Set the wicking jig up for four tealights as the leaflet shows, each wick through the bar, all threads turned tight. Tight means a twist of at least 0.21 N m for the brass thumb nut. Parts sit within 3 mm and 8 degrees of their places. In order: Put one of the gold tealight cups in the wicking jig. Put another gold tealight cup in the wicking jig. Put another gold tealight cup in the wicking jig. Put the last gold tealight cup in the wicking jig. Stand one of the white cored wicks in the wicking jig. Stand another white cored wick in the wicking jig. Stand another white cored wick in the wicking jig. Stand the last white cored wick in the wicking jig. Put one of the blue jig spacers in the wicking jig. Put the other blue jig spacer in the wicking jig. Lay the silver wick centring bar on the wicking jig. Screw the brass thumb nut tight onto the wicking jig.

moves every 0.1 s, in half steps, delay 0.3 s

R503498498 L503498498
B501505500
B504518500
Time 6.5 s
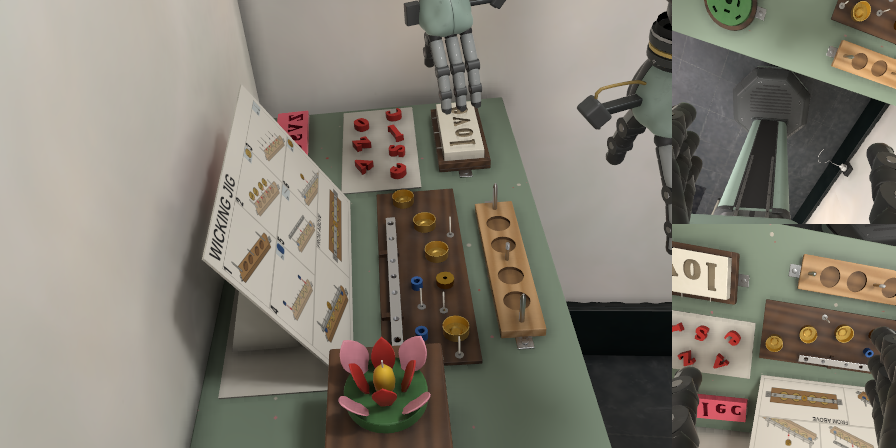C539 R528638500500600500521500402126t500425645i523574647m500574647r477574647e601543509 L568617393500600500481500598126t500576645i523426647m500426647r477426647e591533320

B508532500
B511541500
B510540501
B507529501
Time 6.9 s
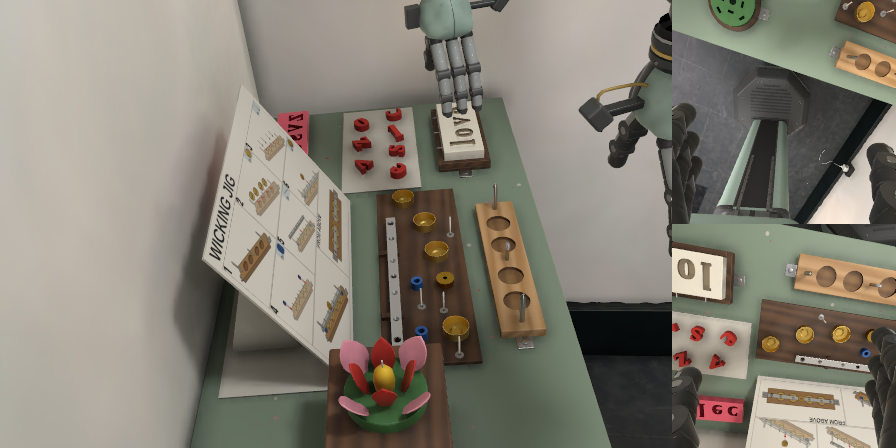C539 R528639497500600499520499402126t500425645i523574647m500574647r477574647e601543506 L568617390500600499481501598126t500576645i523426647m500426647r477426647e591533317

B503513501
hold
hold
hold
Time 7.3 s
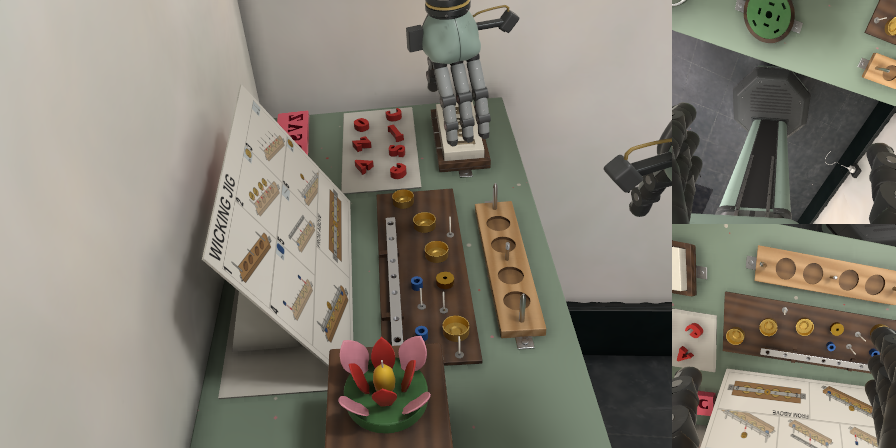C539 R527637476500600501521501402126t500425645i523574647m500574647r477574647e600543490 L567617370500600501480499598126t500576645i523426647m500426647r477426647e591533300

hold
hold
hold
hold
